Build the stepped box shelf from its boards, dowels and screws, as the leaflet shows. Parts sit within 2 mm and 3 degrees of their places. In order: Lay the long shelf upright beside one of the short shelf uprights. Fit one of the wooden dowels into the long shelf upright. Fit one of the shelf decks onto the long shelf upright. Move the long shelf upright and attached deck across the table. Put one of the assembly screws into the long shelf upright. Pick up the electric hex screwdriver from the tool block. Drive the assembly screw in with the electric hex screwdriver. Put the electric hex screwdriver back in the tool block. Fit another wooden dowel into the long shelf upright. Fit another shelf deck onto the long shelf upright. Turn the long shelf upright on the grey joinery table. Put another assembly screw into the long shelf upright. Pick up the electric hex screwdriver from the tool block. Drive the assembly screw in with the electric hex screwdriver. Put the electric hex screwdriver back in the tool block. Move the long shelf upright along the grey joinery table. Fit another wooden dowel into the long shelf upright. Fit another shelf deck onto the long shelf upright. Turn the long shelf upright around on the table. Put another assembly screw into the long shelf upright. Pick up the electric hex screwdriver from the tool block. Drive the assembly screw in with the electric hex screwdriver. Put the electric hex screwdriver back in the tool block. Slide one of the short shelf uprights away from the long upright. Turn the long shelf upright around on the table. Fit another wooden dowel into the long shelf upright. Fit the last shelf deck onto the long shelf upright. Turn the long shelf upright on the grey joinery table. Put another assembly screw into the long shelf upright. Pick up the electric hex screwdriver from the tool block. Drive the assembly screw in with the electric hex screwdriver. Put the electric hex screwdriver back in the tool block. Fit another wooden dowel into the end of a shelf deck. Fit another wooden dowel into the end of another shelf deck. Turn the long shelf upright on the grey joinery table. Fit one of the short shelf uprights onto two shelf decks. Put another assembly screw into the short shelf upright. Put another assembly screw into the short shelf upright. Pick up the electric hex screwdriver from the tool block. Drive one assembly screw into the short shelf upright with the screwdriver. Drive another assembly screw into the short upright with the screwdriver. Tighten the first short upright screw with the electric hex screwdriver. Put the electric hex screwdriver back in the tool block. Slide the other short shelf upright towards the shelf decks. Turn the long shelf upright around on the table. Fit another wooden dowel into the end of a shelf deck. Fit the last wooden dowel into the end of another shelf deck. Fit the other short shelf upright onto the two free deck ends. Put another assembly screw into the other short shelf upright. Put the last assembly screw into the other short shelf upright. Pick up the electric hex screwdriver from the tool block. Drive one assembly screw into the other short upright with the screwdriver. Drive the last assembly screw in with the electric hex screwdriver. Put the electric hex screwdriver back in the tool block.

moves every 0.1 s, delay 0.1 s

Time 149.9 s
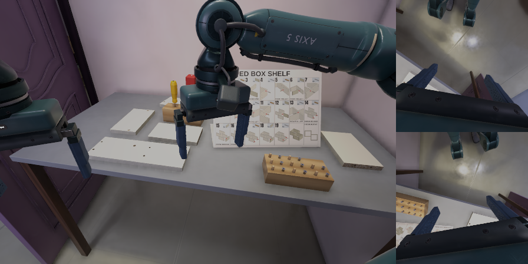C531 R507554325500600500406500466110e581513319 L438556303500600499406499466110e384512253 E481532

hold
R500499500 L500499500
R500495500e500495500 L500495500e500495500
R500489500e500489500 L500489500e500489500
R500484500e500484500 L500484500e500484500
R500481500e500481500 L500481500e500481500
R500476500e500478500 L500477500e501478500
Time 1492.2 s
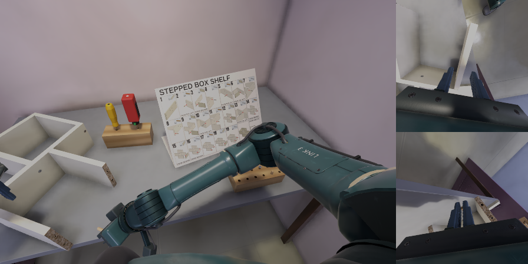C541 R436634298431572501465467412006e542573325 L388601299495600501473500404040e371528228 E478542

R483507502
R495503503502499500500
hold
hold
R500501501
hold
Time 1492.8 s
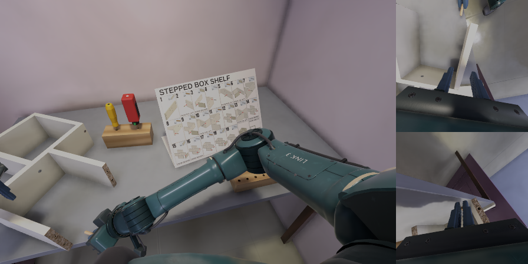C541 R427637298427568502474476407006e534575322 L388601299495600501473500404040e371528228 E478542

hold
hold
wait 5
L500515498500501500500
L500531497
L500539497500501501500
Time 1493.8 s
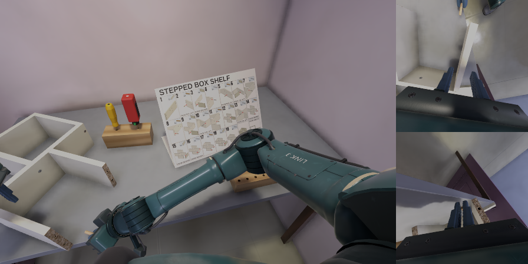C541 R427637298427569503474476407006e534576322 L388605298495600501472500404040e370528229 E478542

L500540499e501512509
L501541500e502511511
L501541500e502514511
L500536500e502514509
L500528500e502509507
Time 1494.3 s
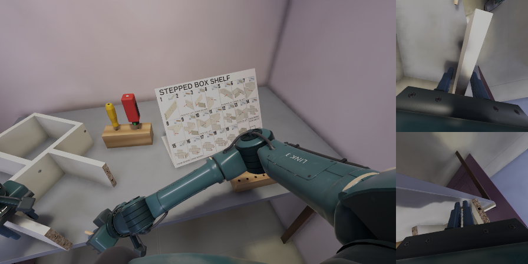C541 R427637298427569503474476407006e534576322 L388627298494600501472499404040e371536234 E478542

L500516500
hold
hold
L500500500
L500500500501500500460
hold
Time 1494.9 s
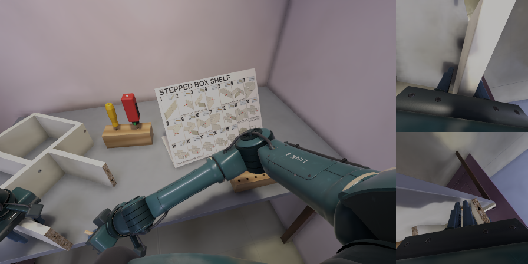C541 R427637298427569503474476407006e534575322 L388633298494600501472500404040e372538236 E478542

hold
hold
hold
hold
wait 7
R495498491500501501500
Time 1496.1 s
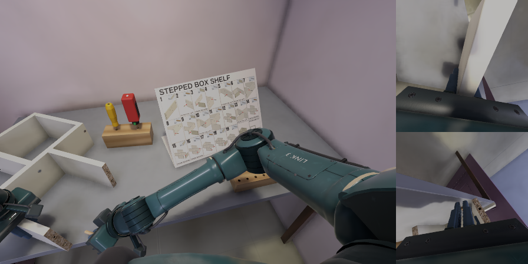C541 R427637298427569503474476407006e534575322 L388633298494600502472500404018e372538236 E478542

R490496483
R488494479
R488495481501501500500
R488497488
R489498496
